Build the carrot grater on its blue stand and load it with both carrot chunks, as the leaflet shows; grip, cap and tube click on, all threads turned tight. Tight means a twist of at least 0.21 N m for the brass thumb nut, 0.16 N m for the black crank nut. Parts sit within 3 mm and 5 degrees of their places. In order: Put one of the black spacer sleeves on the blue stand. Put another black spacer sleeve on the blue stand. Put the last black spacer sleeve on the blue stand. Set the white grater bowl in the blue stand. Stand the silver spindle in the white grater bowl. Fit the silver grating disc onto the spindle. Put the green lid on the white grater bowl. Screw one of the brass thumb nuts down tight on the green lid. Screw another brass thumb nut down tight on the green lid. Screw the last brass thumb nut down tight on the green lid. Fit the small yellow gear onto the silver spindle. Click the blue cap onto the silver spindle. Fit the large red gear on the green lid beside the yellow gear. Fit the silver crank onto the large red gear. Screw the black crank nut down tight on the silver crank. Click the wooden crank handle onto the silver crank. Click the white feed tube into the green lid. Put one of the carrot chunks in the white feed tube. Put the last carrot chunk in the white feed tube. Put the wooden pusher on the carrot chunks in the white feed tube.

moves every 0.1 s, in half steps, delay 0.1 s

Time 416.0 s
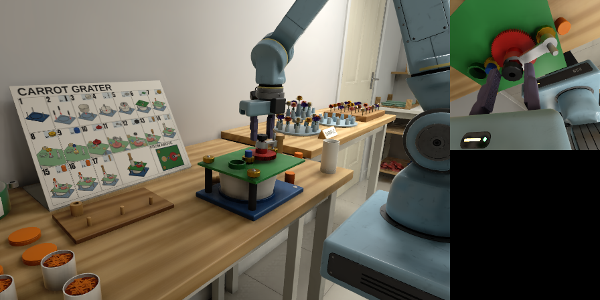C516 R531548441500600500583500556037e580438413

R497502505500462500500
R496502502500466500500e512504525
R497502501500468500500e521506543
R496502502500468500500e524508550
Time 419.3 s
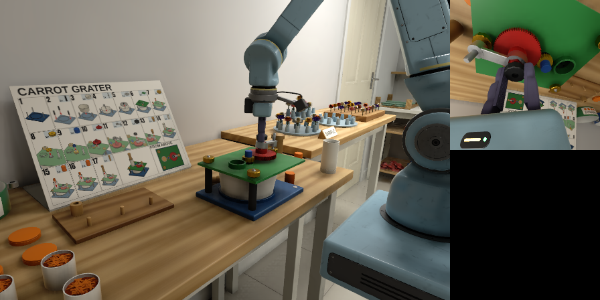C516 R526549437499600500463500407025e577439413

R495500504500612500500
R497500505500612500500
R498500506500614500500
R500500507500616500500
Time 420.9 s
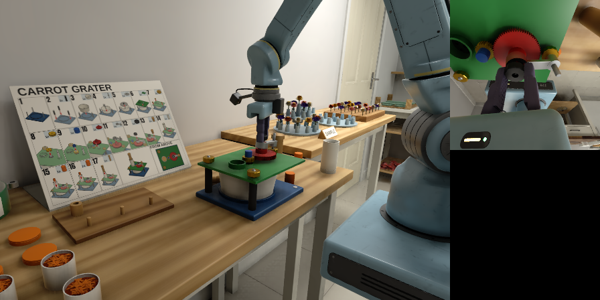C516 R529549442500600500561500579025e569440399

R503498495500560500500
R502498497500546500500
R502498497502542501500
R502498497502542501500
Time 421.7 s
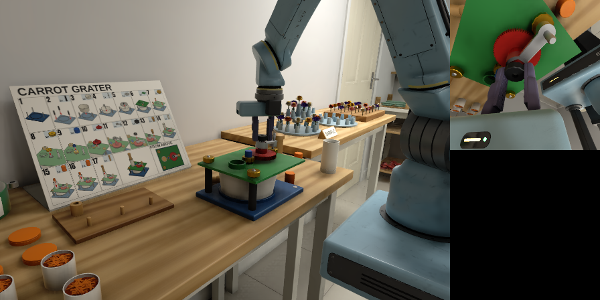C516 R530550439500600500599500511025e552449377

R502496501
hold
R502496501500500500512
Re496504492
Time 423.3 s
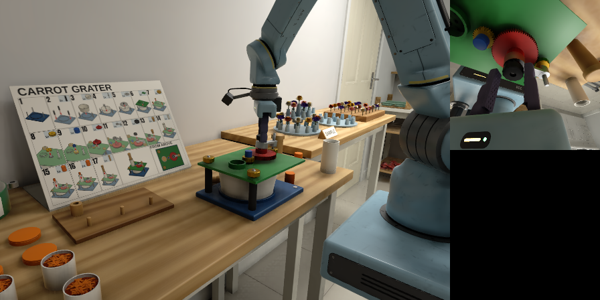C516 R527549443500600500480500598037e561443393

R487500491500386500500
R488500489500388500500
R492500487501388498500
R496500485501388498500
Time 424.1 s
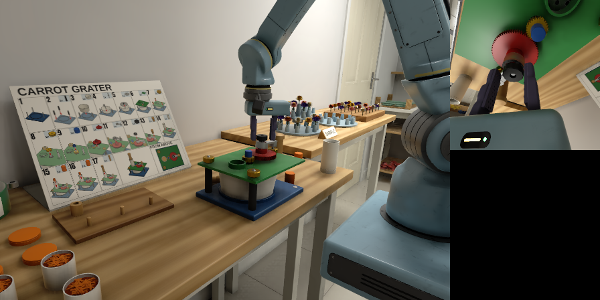C516 R523549438500600500406500466037e569440401

R511500488500386500500
R514500490500388500500
R514500493501392498500
R514500497501404498500
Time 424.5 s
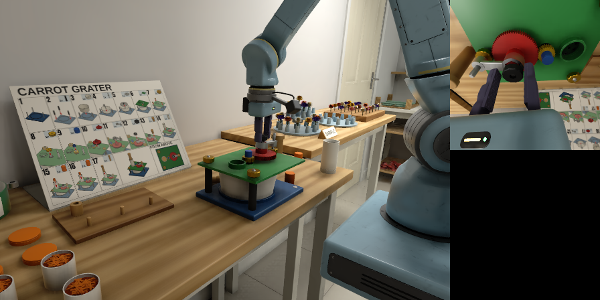C516 R526549435500600500462500407037e574438404

R511500502500428500500
R506500506500456500482
R501500506500482500500
R498500503500512500500
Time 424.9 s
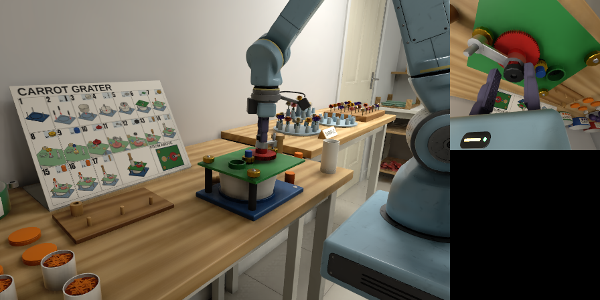C516 R528549436500600500509500400035e575438406

R494500501500544500500
R493500500500574500500
R489500502499596502500
R489500505499606502491e479504481
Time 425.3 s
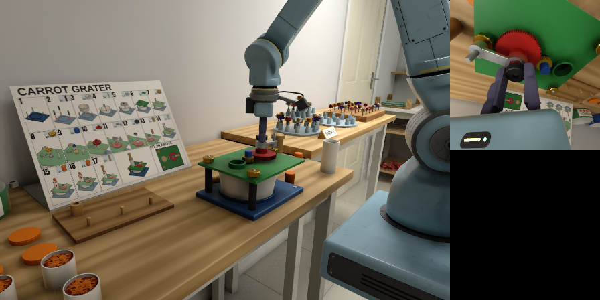C516 R526549436500600500470500405025e573439405

R491500506500612500500e477504480
R492500509500610500500
R493500510499610502500
R497500512500612500500
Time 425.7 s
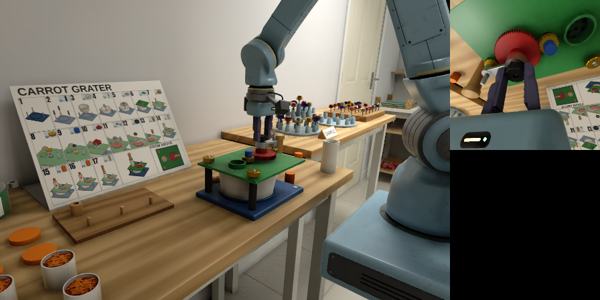C516 R524549438500600500409500458025e569440401

R499500512500608500500
R502500511502608501500
R504500512502612501500
R508500510499612502500
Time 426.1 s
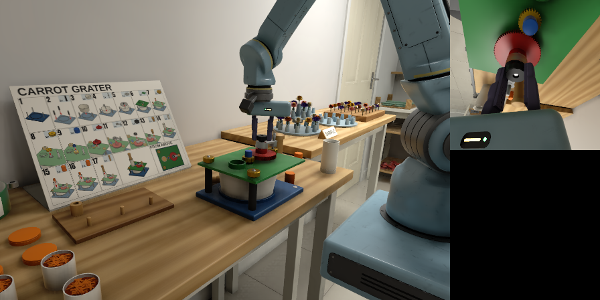C516 R524549440500600500408500539025e565441398

R510500509502610501500
R512500508502608501500e481508471
R514500505500610500500
R515500503500610500500
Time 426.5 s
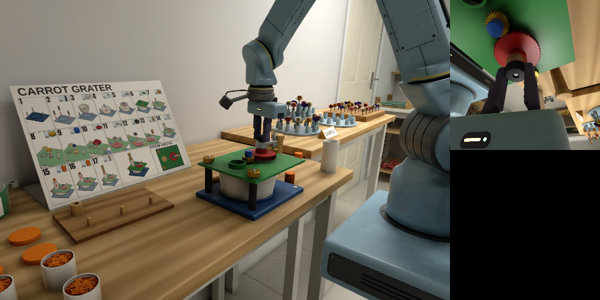C516 R526549442500600500467500594025e560443392

R514500500502608501500
R515498496502612501500
R514498493500612500500
R513498492500608500500
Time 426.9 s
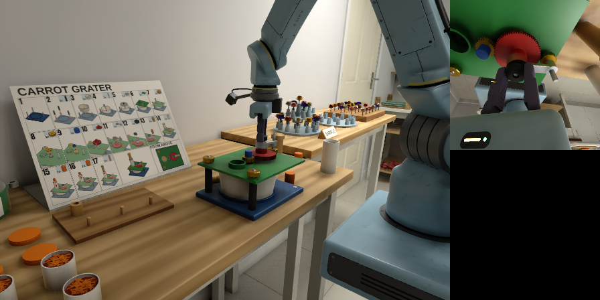C516 R529549442500600500547500588025e555446384

R511498488502610501500
R508498488500598500500e457536442
R507498490500572500500e450546442
R503498492500546500500e459540453
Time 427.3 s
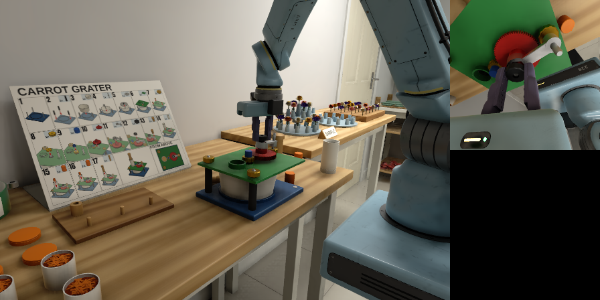C516 R530550441500600500595500531025e546454372

R502498494500518500500e481520478
hold
hold
R502498497500498500512e499502494
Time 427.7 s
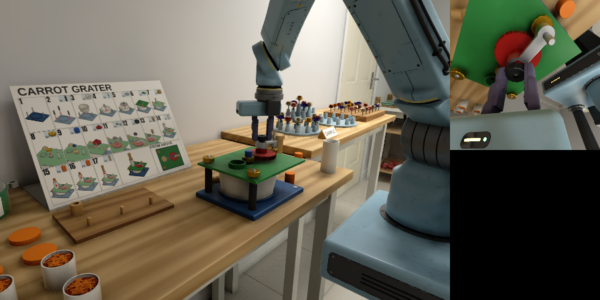C516 R530550440500600500598500517025e543457370

R504498498500494500500e494508491
R506498502500470500500e502498501
R503500509500440500500e524474528
R498502513500412500500e544456553
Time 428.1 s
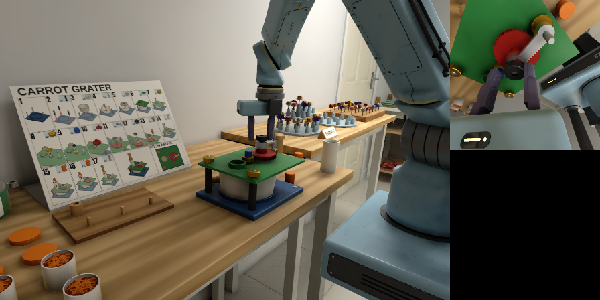C516 R531549440500600500595500532037e544455371

R494500513500394500500e546454560
R488500511500386500500e543462558
R484500509501384498500
R484500506501384498500
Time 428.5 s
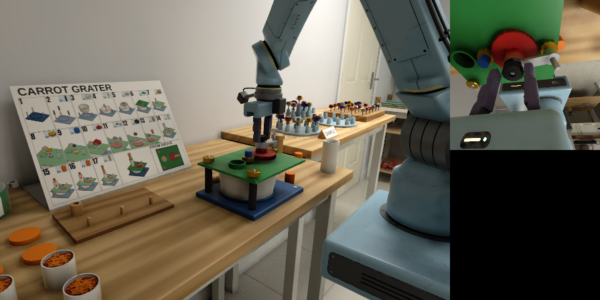C516 R529549443500600500544500590037e554447383

R483500500500384500500
R485500497500384500500
R484500494500386500500
R485500490500384500500
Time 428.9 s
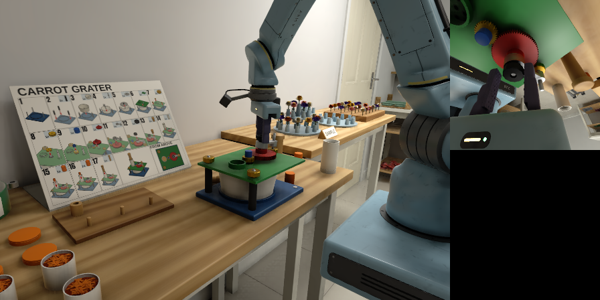C516 R526549443500600501458499591037e560443392

R488500489501386498500
R492500487501386498500
R494500484498386499500
R500500483498384499500
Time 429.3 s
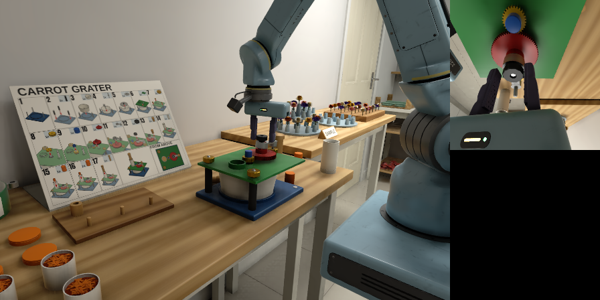C516 R523549440500600500404500526037e565441397

R503500485500386500500
R506500484500384500500
R507500486501390498500
R510500492500414500500
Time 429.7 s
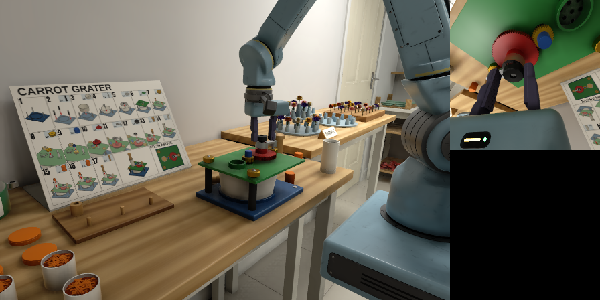C516 R524549437500600500417500444037e569440401

R509500497500440500482
R506500502500468500500
R502500501500494500500
R499500502500528500500
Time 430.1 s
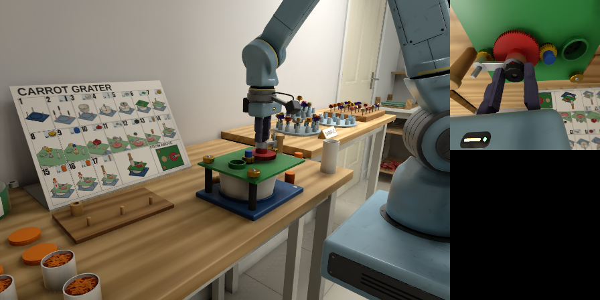C516 R526549437500600500444500417025e571439403

R495500504500560500500
R496500507500586500500e482504483
R494500508500604500492e478506478
R497500512500612500500
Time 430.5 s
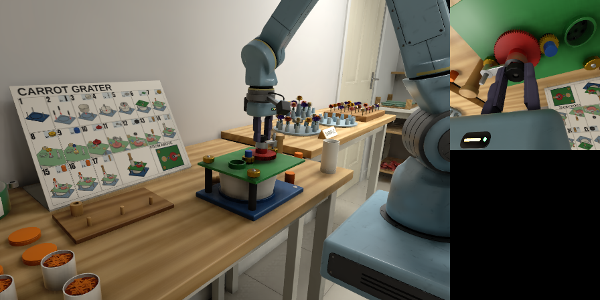C516 R525549438500600500412500453025e568440400

R499500512500616500500
R502500511500612500500
R505500511500612500500
R508500510500612500500
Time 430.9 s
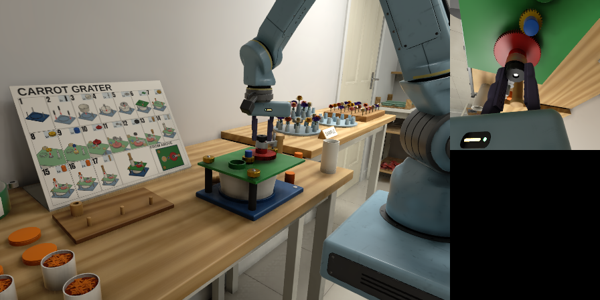C516 R524549440500600500407500537025e563442396

R510500509500612500500
R513500506502614501500
R514500505502614501500e476512464
R516500501499612502500e472514459
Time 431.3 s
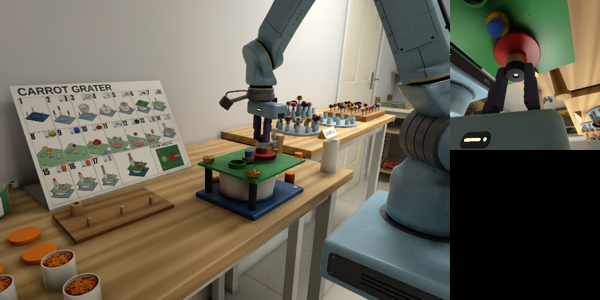C516 R526550442500600500465500594025e559444390

R516500498500614500500e471516457
R515498496500614500500e471520454
R514498493500612500500e468524452
R512498489500610500500
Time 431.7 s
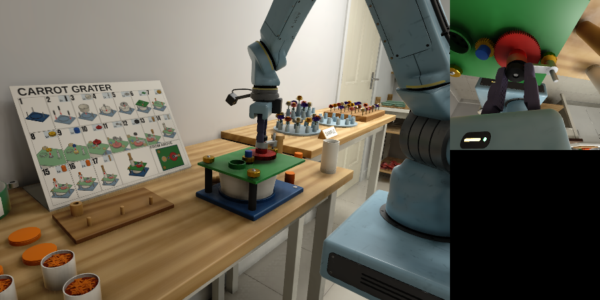C516 R529550442500600500549500587025e551449380

R511498488500612500500
R507498486500612500500
R506498484502606501500
R502498487502588501500
